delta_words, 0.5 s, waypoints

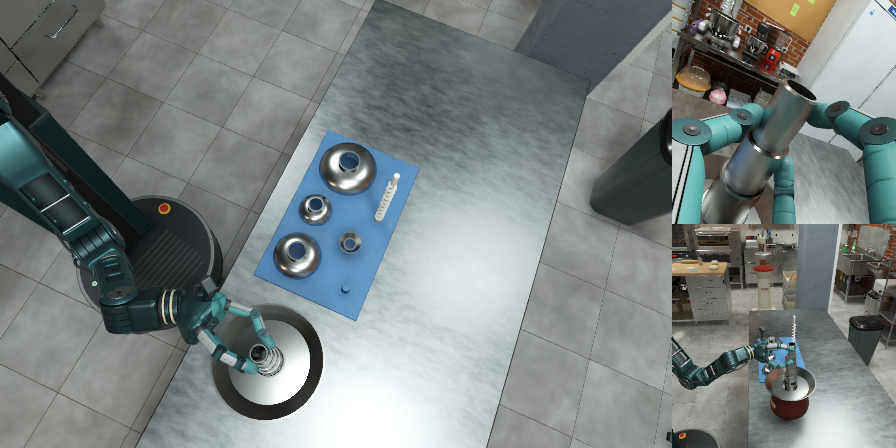R -86 802 49, 82 -1 -58, -58 0 -82, 45, tips 0 -27 155, 25 14 153, -32 18 152. Base. Camera 2019, 6 94 34, 100 -6 0

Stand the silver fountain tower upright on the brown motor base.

R left 1 down 6 tipaway 0 close 15t500528487i492496498m507496498 B500500500
